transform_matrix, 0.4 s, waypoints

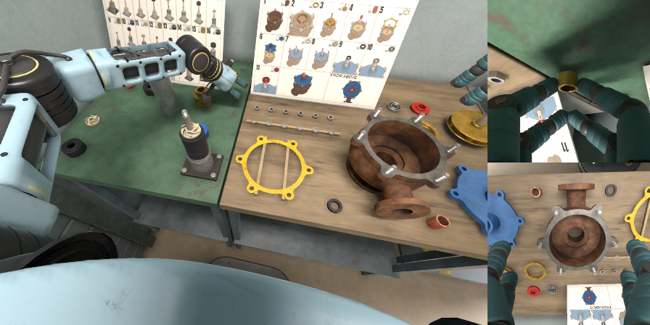R 403 -300 1120, 0 0 -100, 0 100 0, 112, tips 19 -66 131, 19 66 131, -19 66 131, -19 -66 131. L 667 148 858, 53 -37 -77, 57 82 0, 15, tips 19 15 131, 19 -16 131, -19 -7 128, -19 6 128. Base. Camera 122 14 1289, 52 11 -85, 21 -98 0
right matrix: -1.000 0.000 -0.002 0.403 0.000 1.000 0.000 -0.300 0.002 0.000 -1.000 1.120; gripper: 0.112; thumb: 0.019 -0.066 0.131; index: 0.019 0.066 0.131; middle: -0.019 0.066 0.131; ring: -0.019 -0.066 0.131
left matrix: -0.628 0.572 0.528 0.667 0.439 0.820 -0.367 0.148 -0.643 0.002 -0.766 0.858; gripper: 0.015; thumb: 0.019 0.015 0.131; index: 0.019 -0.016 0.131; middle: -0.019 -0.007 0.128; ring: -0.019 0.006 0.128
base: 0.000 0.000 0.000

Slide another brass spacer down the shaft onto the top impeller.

right matrix: -1.000 0.000 -0.002 0.402 0.000 1.000 0.000 -0.300 0.002 0.000 -1.000 1.120
left matrix: -0.507 0.750 0.424 0.568 0.571 0.661 -0.487 0.156 -0.646 -0.004 -0.764 0.979; gripper: 0.001; thumb: 0.019 0.007 0.127; index: 0.019 -0.003 0.125; middle: -0.019 -0.004 0.126; ring: -0.019 0.002 0.126
